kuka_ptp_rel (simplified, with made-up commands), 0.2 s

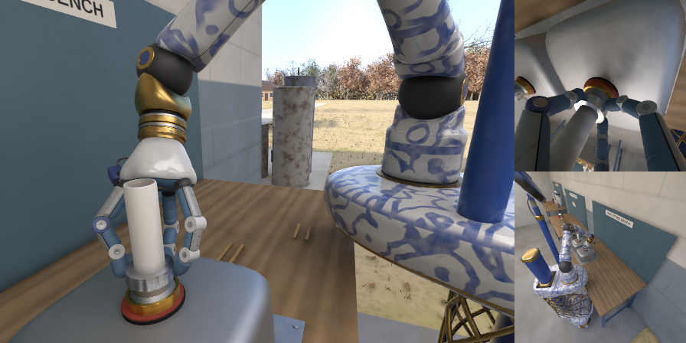R joints -88 44 -35 99 65 57 121, 194 507 159, -34 30 -89, -25 -94 -22, 39, tips 0 -35 146, 10 11 140, -26 20 145. Torso joints 579. Base. Camera -91 616 349, 69 -67 -27, -70 -72 0

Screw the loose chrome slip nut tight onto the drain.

PTP_REL {A1 0.36, A2 -0.06, A3 -0.07, A4 0.12, A5 -0.18, A6 0.28, A7 -0.11}
GRIP(23.3)
SET_index({index_x 1.3, index_y -0.4, index_z 0.3})
